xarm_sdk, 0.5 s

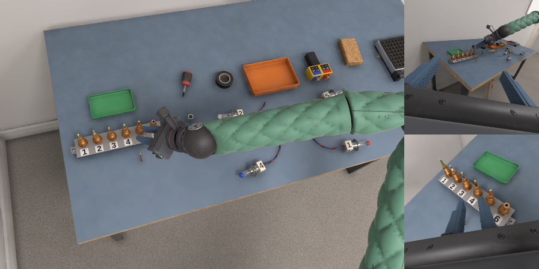R 794 -361 121, 74 17 -65, 23 -97 0, 24. L 754 178 245, 19 -98 -7, -98 -18 -6, 110. Camera 524 -106 998, 15 -38 -91, -79 -60 12
right.set_servo_cartesian([793.7, -360.6, 120.8, 179.6, -49.8, 13.4])
right.set_gripper_position(183)
left.set_servo_cartesian([754.1, 177.7, 245.2, -142.2, -84.8, -117.1])
left.set_gripper_position(850)

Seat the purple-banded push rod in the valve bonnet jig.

right.set_servo_cartesian([755.9, -332.1, 101.1, 179.5, -49.8, 23.8])
left.set_servo_cartesian([754.8, 177.0, 244.7, -141.9, -84.8, -117.5])
